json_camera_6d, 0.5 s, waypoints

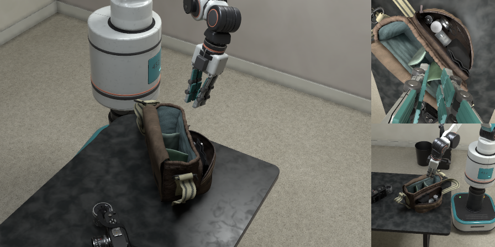R 31 -76 1595, -28 82 50, 74 52 -43, 20. Camera 1204, 5 -78 -62
{"arm": {"position": [0.031, -0.076, 1.595], "rotation": [0.614, -0.250, 0.749, 0.737, 0.521, -0.431], "gripper": 0.020}}

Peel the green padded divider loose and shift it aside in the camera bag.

{"arm": {"position": [-0.001, -0.036, 1.572], "rotation": [0.960, -0.019, 0.281, 0.234, 0.608, -0.759], "gripper": 0.020}}
